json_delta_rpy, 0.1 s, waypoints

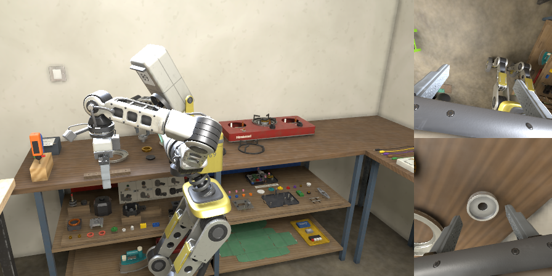R 118 -779 65, -12 -12 -99, 70 -72 0, 74. L 321 346 344, 0 0 -100, 0 -100 0, 110. Base. Camera 289 1272 789, -26 -90 -35, -96 27 1

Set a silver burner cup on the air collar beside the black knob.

{"right": {"position": {"x": 0.1, "y": 0.6, "z": -0.2}, "rotation": {"roll": 0.6, "pitch": -0.2, "yaw": -0.1}}, "left": {"position": {"x": -1.0, "y": 0.4, "z": -0.4}}, "base": {"forward": 0.1, "left": 0.0, "turn_left": 0.0}}
